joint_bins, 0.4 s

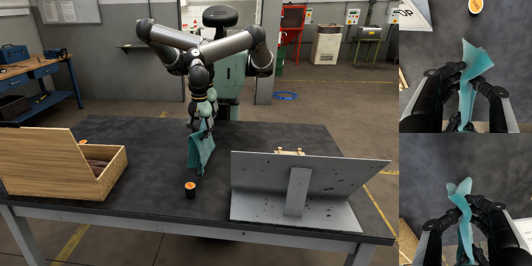R joints 129 13 -108 107 -69 33 96, 451 -4 194, 0 3 -100, 2 100 3, 8, tips 0 -12 143, 23 7 145, 0 14 147, -23 9 145. L joints 125 -6 -127 65 -69 48 -113, 605 -4 192, -1 1 -100, -1 -100 -1, 8, tips 0 12 143, 23 -8 145, 0 -14 146, -23 -9 145. Torso joints 691. Base. Camera 1486 173 666, -87 -18 -46, -19 98 -3

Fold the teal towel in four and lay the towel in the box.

130 130 128 129 128 130 120 0 128 128 128 128 128 128 128 128 128 128 128 128 128 129 129 128 125 128 133 0 128 128 128 128 128 128 128 128 128 128 128 128 128 128 128 128
